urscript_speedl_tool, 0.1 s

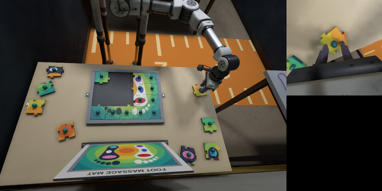R 420 672 391, -1 100 0, 25 1 97, 36. Base. Camera 711, 11 89 43, 99 -12 0

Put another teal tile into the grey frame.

speedl(in_tool([-0.001, 0.000, 0.025, 0.00, 0.00, 0.00]), a=5)
rq_move(193)
set_base([0.000, 0.000, 0.00])
